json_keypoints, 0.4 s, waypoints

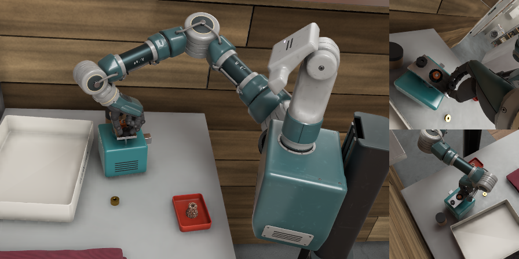R 492 -215 169, 0 1 -100, -80 -59 0, 17, tips 14 27 125, 25 58 125, 6 59 125, -10 43 56, -22 42 51. Base. Camera 183 781 953, 9 -80 -59, -98 -19 11
{"arm": {"points": [492.1, -215.8, 288.6, 506.4, -203.7, 168.7, 476.7, -225.6, 168.6], "thumb": [14.1, 26.6, 124.7], "index": [24.6, 58.3, 125.2], "middle": [5.9, 58.6, 124.7], "ring": [-10.0, 42.9, 55.9], "little": [-21.7, 41.6, 51.0]}, "base": [0.0, 0.0, 0.000]}

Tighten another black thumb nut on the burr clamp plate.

{"arm": {"points": [492.2, -213.3, 288.0, 501.6, -215.4, 167.9, 480.7, -209.1, 168.1], "thumb": [19.1, 47.6, 118.7], "index": [22.7, 50.5, 122.6], "middle": [5.6, 51.5, 121.9], "ring": [-10.0, 43.5, 55.5], "little": [-21.1, 41.2, 51.5]}}
